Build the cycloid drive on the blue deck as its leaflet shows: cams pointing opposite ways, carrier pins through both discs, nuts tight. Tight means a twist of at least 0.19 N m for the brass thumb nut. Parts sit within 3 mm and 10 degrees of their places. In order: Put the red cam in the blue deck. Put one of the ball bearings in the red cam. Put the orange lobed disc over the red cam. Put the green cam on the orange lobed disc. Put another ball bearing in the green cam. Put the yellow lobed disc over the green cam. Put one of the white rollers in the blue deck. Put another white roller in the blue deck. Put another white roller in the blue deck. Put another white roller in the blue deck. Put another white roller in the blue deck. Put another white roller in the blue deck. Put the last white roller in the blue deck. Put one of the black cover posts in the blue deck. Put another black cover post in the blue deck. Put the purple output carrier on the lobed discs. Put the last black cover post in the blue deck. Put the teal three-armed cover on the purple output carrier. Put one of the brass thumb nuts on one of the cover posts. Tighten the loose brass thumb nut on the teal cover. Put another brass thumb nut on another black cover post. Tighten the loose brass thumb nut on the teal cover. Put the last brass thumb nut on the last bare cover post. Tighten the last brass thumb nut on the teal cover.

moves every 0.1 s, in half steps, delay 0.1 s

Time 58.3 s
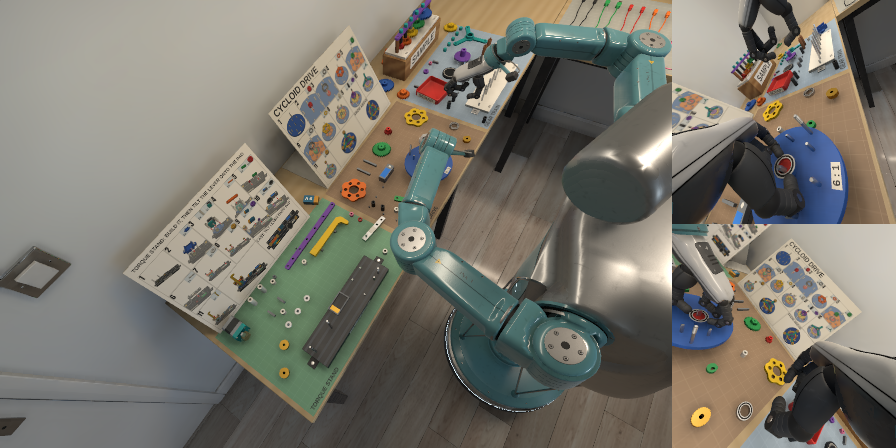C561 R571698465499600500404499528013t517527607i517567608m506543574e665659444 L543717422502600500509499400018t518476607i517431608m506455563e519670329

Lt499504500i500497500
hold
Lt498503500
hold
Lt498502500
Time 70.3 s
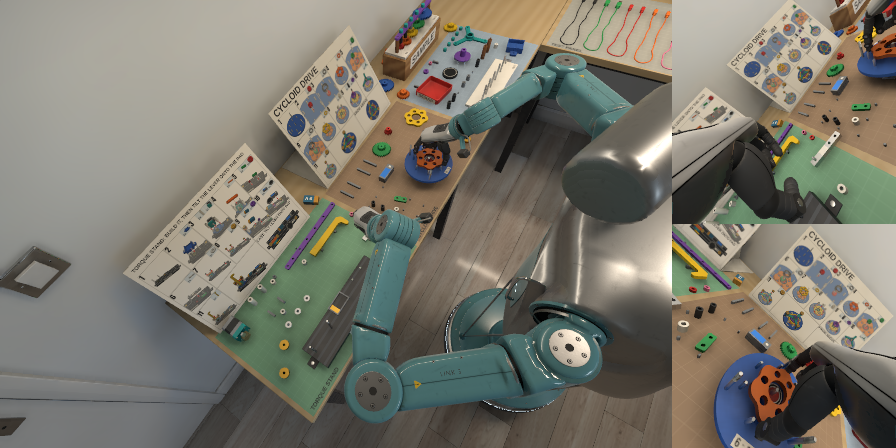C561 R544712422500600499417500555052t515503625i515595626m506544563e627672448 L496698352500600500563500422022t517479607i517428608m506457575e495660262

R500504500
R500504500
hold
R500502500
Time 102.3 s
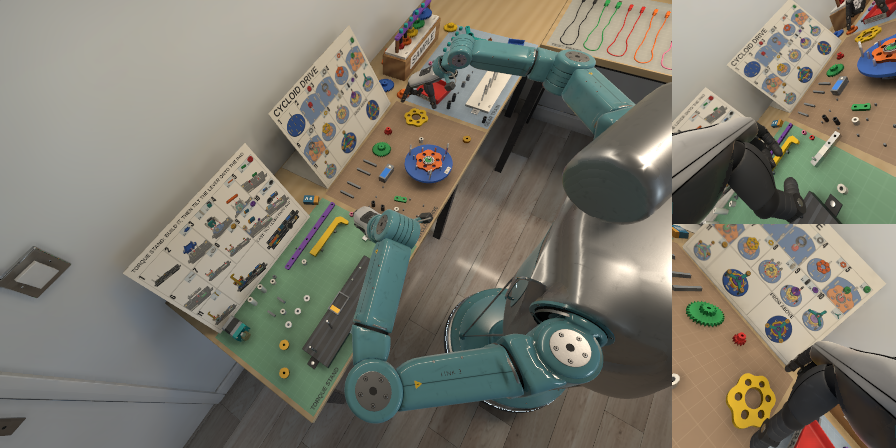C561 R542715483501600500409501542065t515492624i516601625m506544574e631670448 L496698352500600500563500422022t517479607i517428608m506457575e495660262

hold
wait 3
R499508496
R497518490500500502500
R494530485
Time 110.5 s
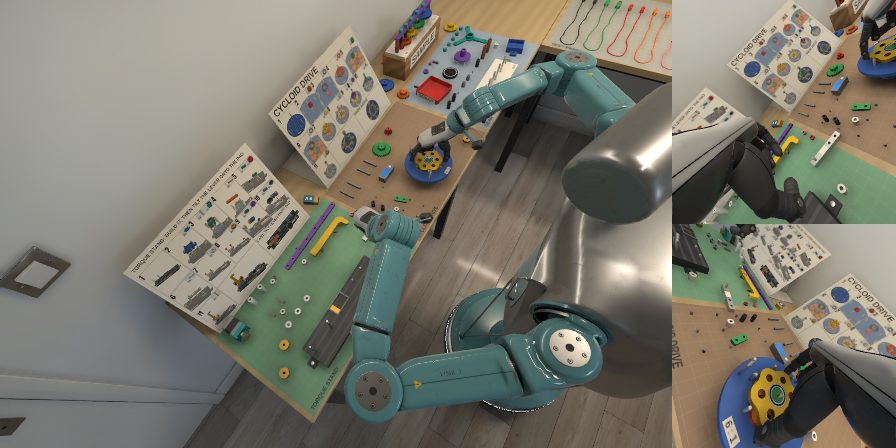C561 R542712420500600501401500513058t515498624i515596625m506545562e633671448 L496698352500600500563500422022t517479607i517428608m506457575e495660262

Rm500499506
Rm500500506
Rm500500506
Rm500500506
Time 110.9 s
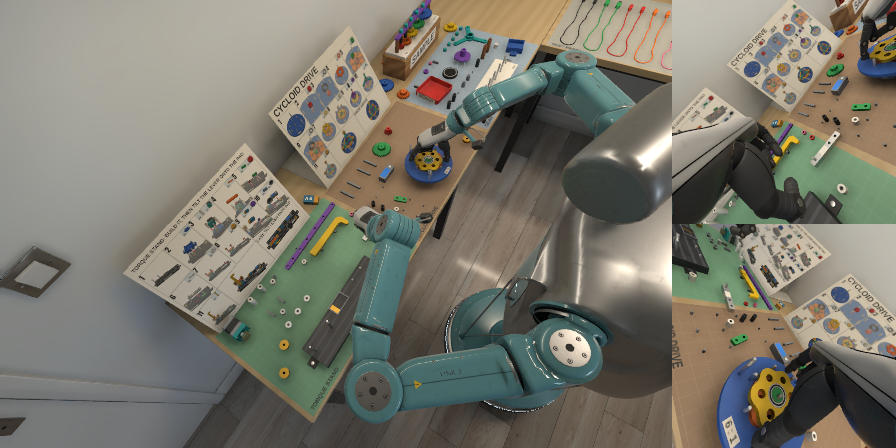C561 R542712420500600501401500513062t515494624i515599625m506544569e633671448 L496698352500600500563500422022t517479607i517428608m506457575e495660262

hold
hold
R500490500m500500501 L488502498500504500500t501495499i501505500
R500476500 L473502498500510500500t500497499i500502499m500500499
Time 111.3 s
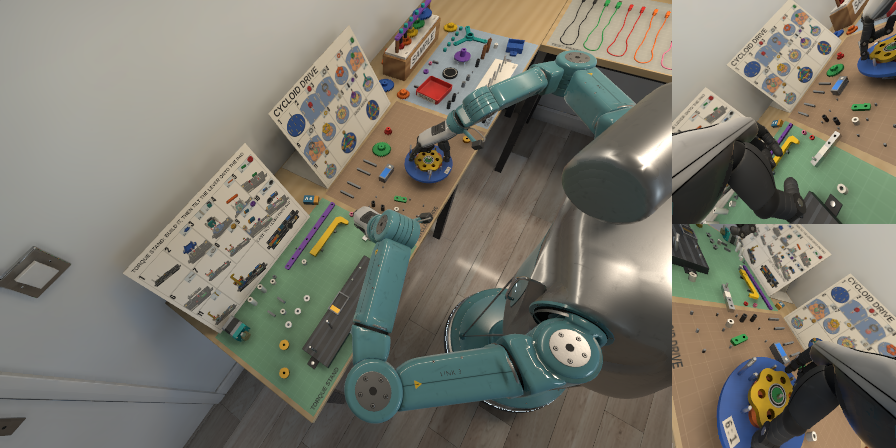C561 R542712420500600501401500513062t515494624i515599625m506544574e632671448 L496698352500600500562500422022t517479607i517428608m506457575e495660261

R500456502 L449504495500518500500i500502500m500499500
R505442509 L426506492500528500500t500501500e506500471
R521444531500502498500 L407508489502534500500t500499500i500503500m500500499e506500473
R536456553500506498500 L397510489502538502500t500497500i500502500m500501500
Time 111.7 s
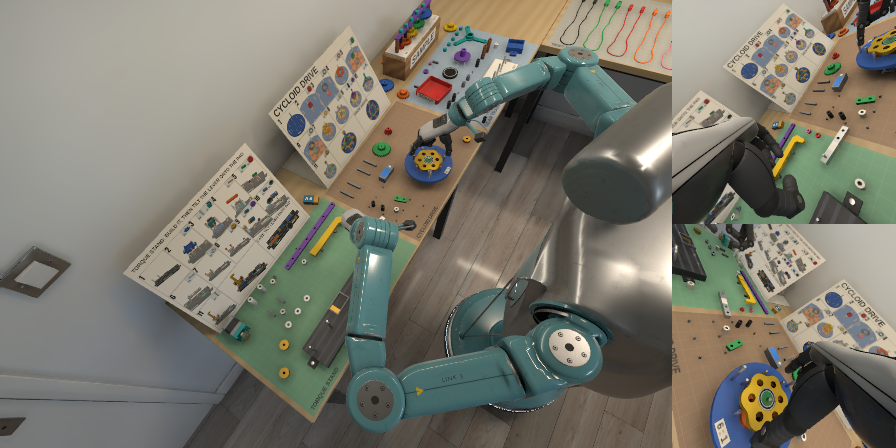C561 R543702422500600501401499513062t515494624i515599625m506544574e634666449 L484699351500600500549500413018t517476606i517431608m506456574e496660257

R547472572498508500500 L395512489500538502500t500499500
R552482581498508500500 L396510491500540502500t500499500m500500501
R557488587500510500500 L396510491500540502500i500502500
R557490587500510500500 L397516489500538502500t501497499i501504499m500500498
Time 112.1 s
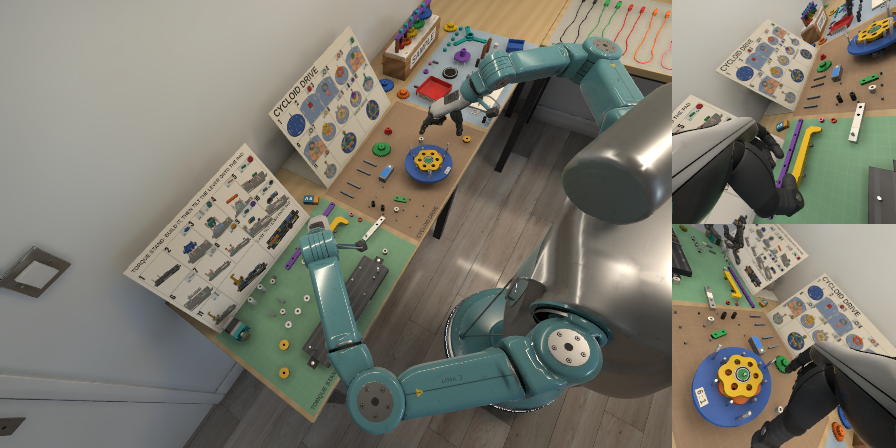C561 R553696437500600500402500518062t515494624i515599625m506544574e649663448 L462701349500600501523500403015t517475606i517432608m506457574e495662262

R557490587500510500500 L409528489500532502500t500499500i500499500m500499500
R557492587500508498500 L426542492498526502500i500499500
R552492579500508498500 L455556494498518502500m500500501
R544492568500508500500 L479564497
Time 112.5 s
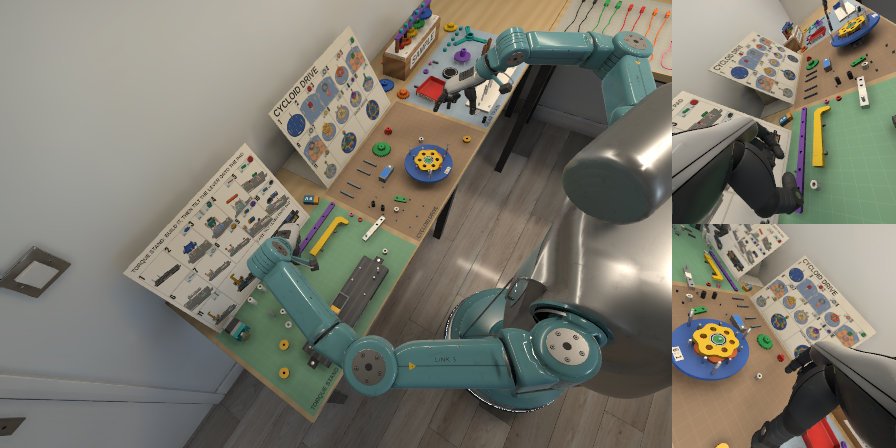C561 R565694455500600500403500524062t515494624i515599625m506544574e661660446 L445708347501600501501501400014t517473606i517433607m506456574e494666277

R533494548 L493554497
R521496531500504500500 L498536498
R510498515 L498518498
R503500504
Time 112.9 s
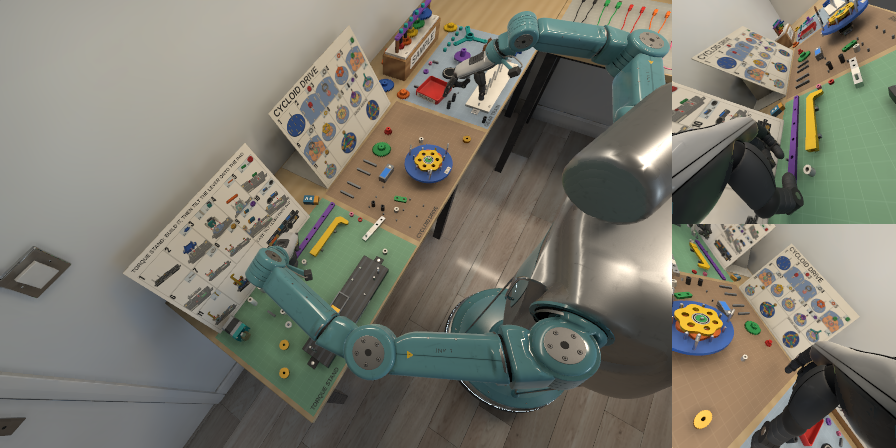C561 R572693464500600500404500528062t515494624i515599625m506544574e664659444 L443718347500600500499500400014t517473606i517433607m506457574e495669278

R500500500 L500500500
hold
hold
hold
hold
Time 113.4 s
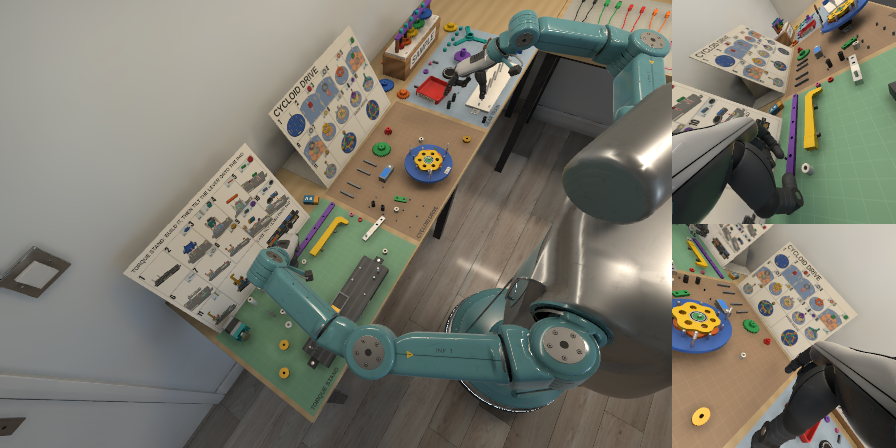C561 R572693465500600500404500528062t515494624i515599625m506544574e664659444 L443718347500600500499500400014t517473606i517433607m506457574e495669278

L504508501
L508518503
L510530503
L510536503
L508536503
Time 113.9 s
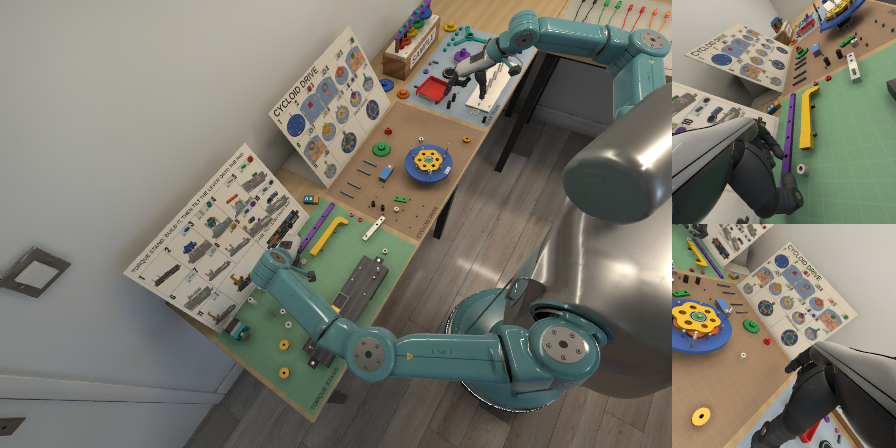C561 R572693465500600500404500528062t515494624i515599625m506544574e664659444 L445722347500600500499500400014t517473606i517433607m506457574e495672277

L505528503
L502524502
L500518500
L500510500e498496502
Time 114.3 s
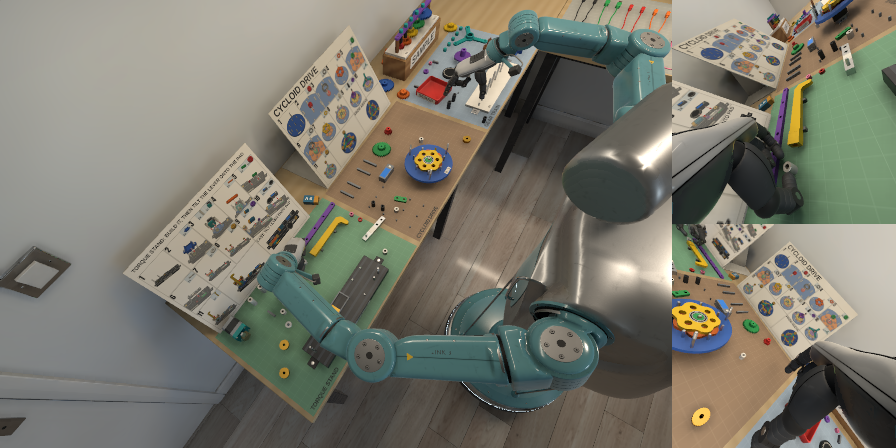C561 R572693465500600500404500528062t515494624i515599625m506544574e664659444 L446728348500600500499500400014t517473606i517433607m506457574e496675277

Le498494500
hold
hold
hold
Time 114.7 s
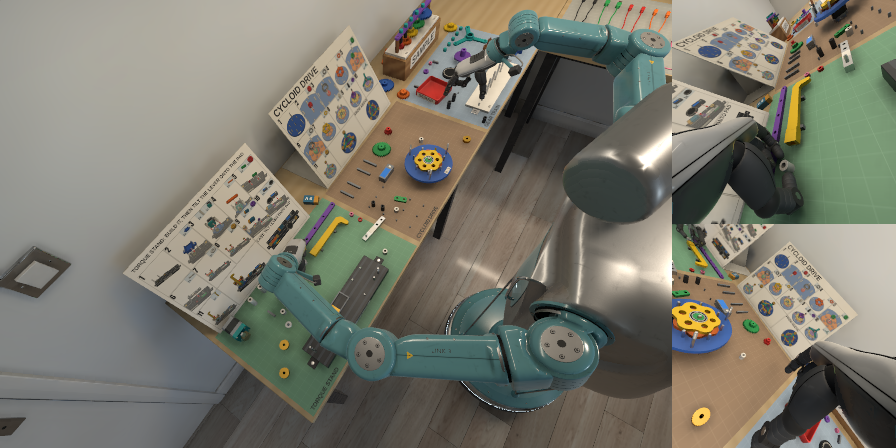C561 R572693465500600500404500528062t515494624i515599625m506544574e664659444 L446729348500600500499500400014t517473606i517433607m506457574e496674277

Lt501495500i501505500
hold
Li500505500
Li500505500
Lt500499500i500505500
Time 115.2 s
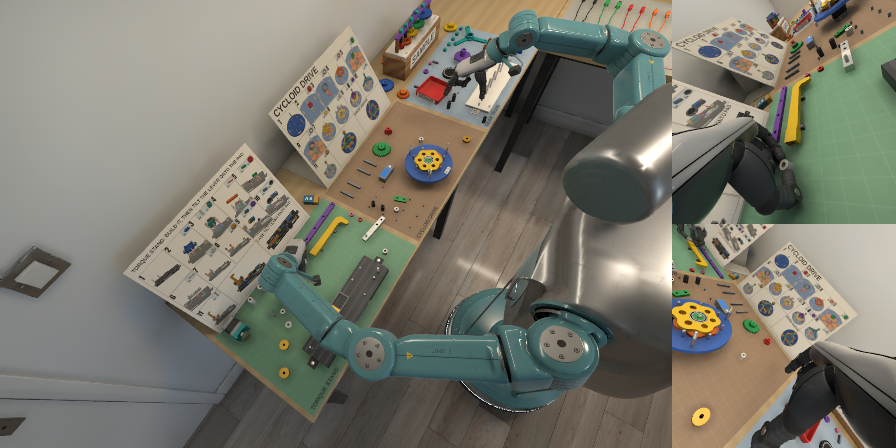C561 R572693465500600500404500528062t515494624i515599625m506544574e664659444 L446729348500600500499500400006t518469606i518438607m506457574e496674277

Lt500498500i501505500
Lt500497500i501505500
Lt500500499i500501499
Lt500498498i500502498m500500498
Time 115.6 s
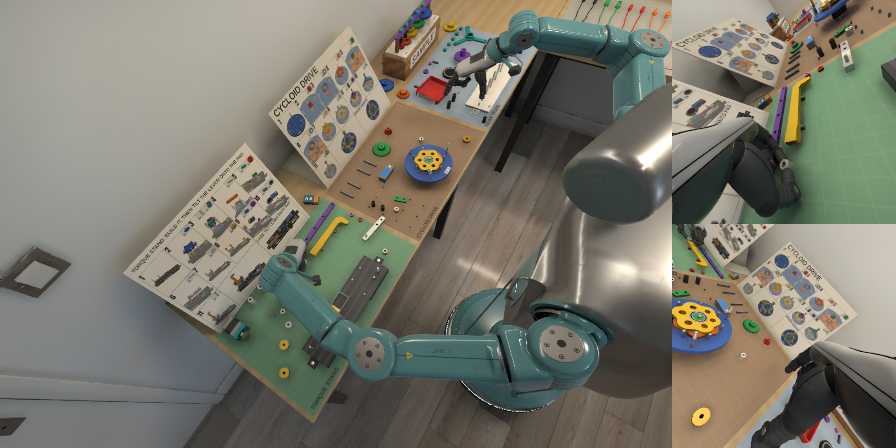C561 R572693465500600500404500528062t515494624i515599625m506544574e664659444 L446729348500600500499500400003t518467607i519442608m506457574e496674277

Lm500500497
Lt500496499i500503499m500500497
Lm500500497
Li501504499m500500497
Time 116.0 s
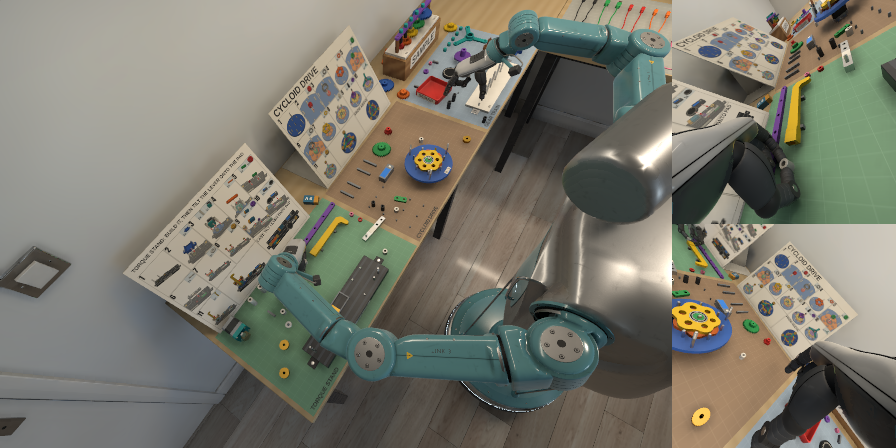C561 R572693465500600500404500528062t515494624i515599625m506544574e664659444 L446729348500600500499500400002t518467606i518442608m506457571e496674277

Lt500499500i500503499m500500497
Lm500500497
hold
hold
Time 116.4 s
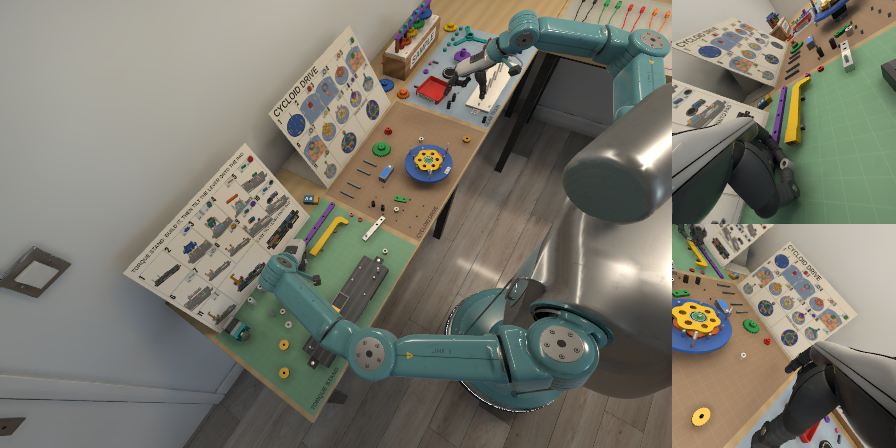C561 R572693465500600500404500528062t515494624i515599625m506544574e664659444 L446729348500600500499500400002t517467606i518442608m506456567e496674277

Lm500500501
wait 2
L500488500
L500472500
L500450500
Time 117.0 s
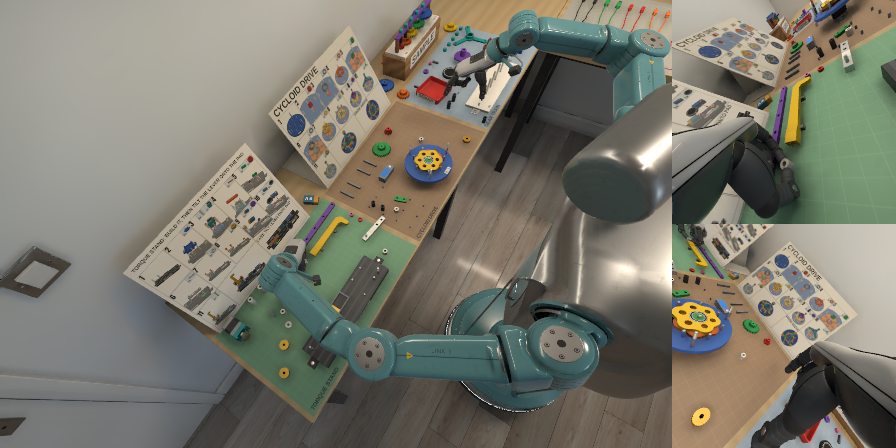C561 R572693465500600500404500528062t515494624i515599625m506544574e664659444 L446727348500600500499500400002t517467607i518442608m506457568e495673277

L502434500
L504424501
L509424505
L525428517
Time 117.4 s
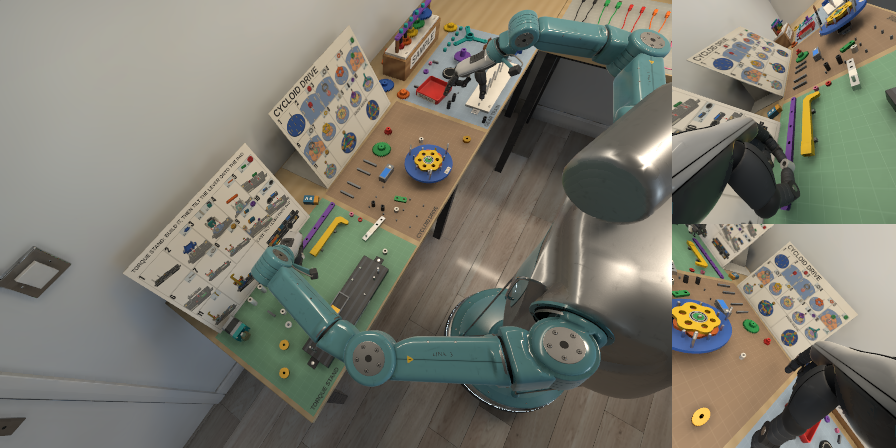C561 R572693465500600500404500528062t515494624i515599625m506544574e664659444 L446713348500600500499500400002t517467607i518442608m506457568e494667275

L543436532500498498500e497468490
L565456547500496498500
L581478557500496498500
L590494562500496500500
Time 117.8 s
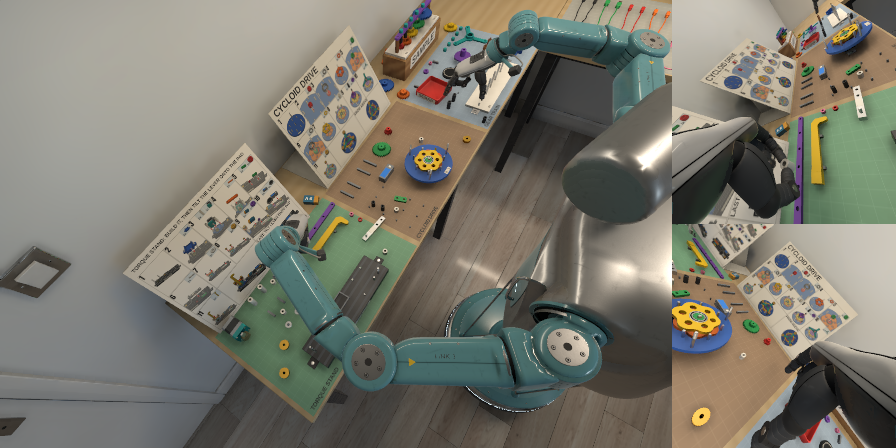C561 R572693465500600500404500528062t515494624i515599625m506544574e664659444 L457702356500600500501500400002t517467607i518442608m506457568e494663273

L592498566500494500500t501498499
L594500565i501503498m500499499e499492522
L594500565500496498500m500499498
L592500564500494498500t501496498i501505498
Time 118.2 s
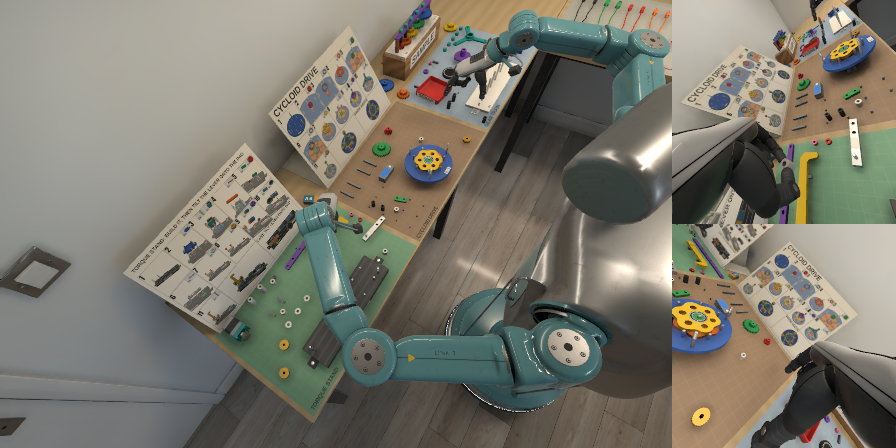C561 R572693465500600500404500528062t515494624i515599625m506544574e664659444 L476702369500600500505500400002t518467607i519442608m506456567e494661278

L592500566502494500500t500496498m500500498
L592498566502496500500
L594500565500496500500e511490559
L594500563500494500500e513488565
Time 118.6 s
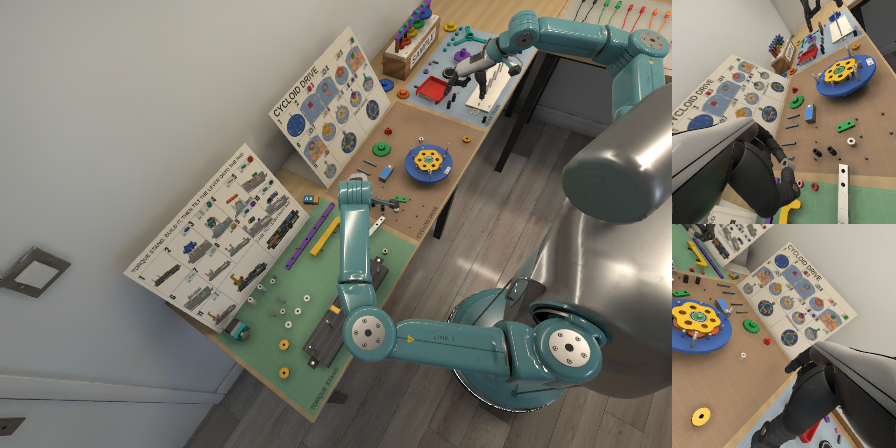C561 R572693465500600500404500528062t515494624i515599625m506544574e664659444 L496701383500600500508500400002t518466606i519443608m506456565e495660289

L592500564502494500500t500497499e518490570
L592502564500496500500e523494574
L592498566500496500500e529492579
L592500566500494500500i501503498e536494580
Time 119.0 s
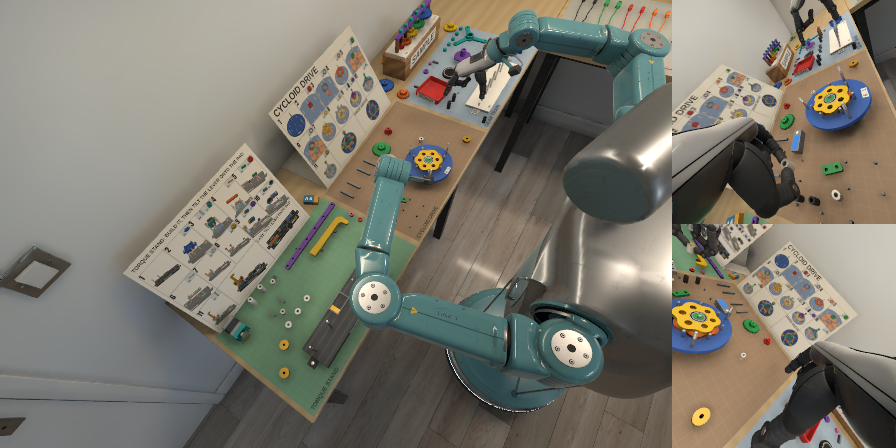C561 R572693465500600500404500528062t515494624i515599625m506544574e664659444 L516702396500600500512500401002t518467607i519443608m506456565e500658304

L592500566502494500500t500498499i500503499m500500501e542494581
L592500564502494500500t501498499m500500502e548494580
L592500564500496500500e556494579
L592502562500496500500m500500502e561496576
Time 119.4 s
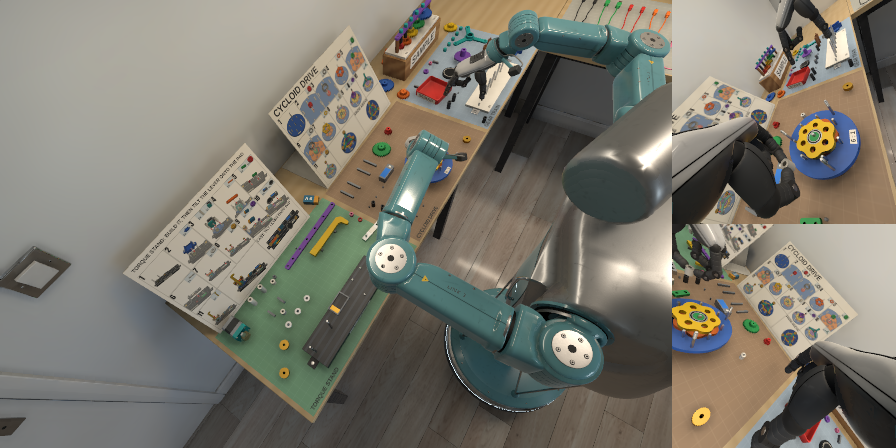C561 R572693465500600500404500528062t515494624i515599625m506544574e664659444 L535702410500600500517500401002t518467607i518443608m506456566e510657321

L585510558500496500500e565500570
L567528547502496500500
L547542534
L525544517
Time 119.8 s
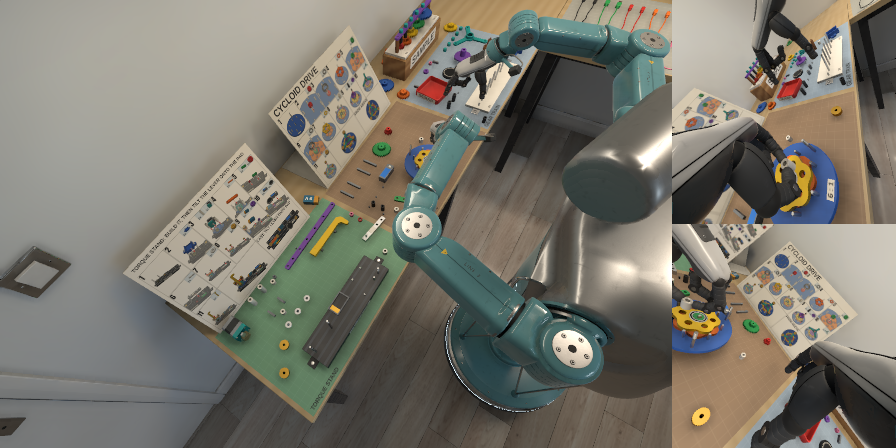C561 R572693465500600500404500528062t515494624i515599625m506544574e664659444 L552705421501600499519499402002t518467607i518443608m506456568e522659333

L507536505
L500518500
hold
hold
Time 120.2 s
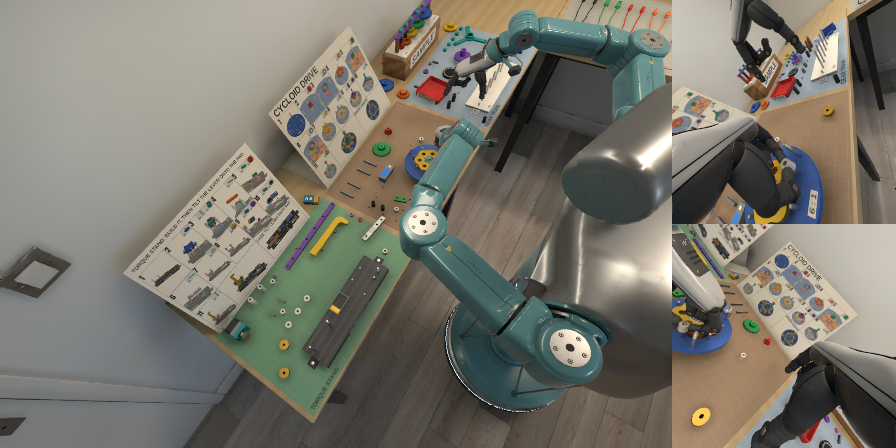C561 R572693465500600500404500528062t515494624i515599625m506544574e664659444 L553711422501600500519500402002t518467607i518443608m506456568e523662333

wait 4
L498502500502500502500
L496502501507500503500
L496502501508500503500
L498502500
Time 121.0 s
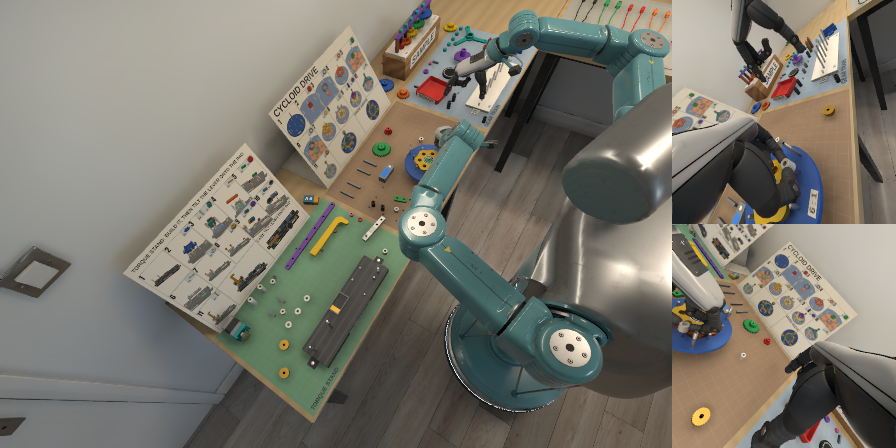C561 R572693465500600500404500528062t515494624i515599625m506544574e664659444 L553712422499600503519503402002t518467607i518443608m506456568e522663332

L500504500
L500504500
L498504500
L498504500
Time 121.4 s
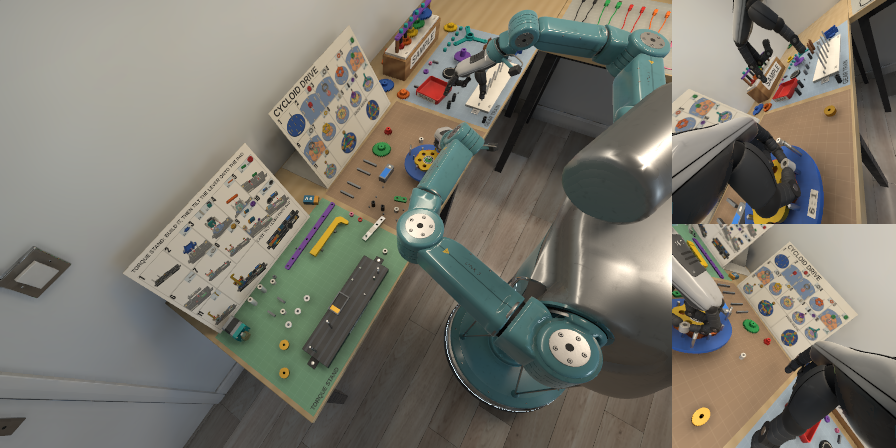C561 R572693465500600500404500528062t515494624i515599625m506544574e664659444 L553712422499600504519505402002t518467607i518443608m506456568e522663332

L500504500
hold
L502504500501500496500
L500508500501500492500
